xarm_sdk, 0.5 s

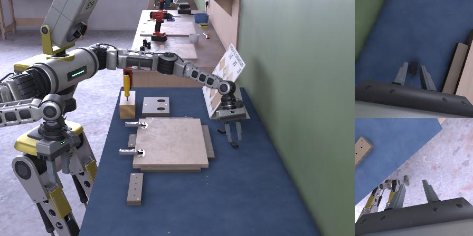R 329 -400 1006, 0 -1 -100, -1 -100 1, 45. L 651 288 885, 32 -30 -90, -81 -58 -9, 31. Base. Camera 1074 -1235 1647, -37 84 -40, 91 41 1
right.set_servo_cartesian([329.0, -400.3, 1005.6, 179.7, 0.0, -0.3])
right.set_gripper_position(348)
left.set_servo_cartesian([650.9, 287.8, 885.4, -174.0, -25.4, -57.0])
left.set_gripper_position(243)
base.move(0.0, 0.0, 0.0)

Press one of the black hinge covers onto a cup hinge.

right.set_servo_cartesian([329.0, -400.6, 1005.4, 179.7, 0.0, -0.3])
left.set_servo_cartesian([650.2, 287.4, 867.0, -174.1, -25.4, -57.1])
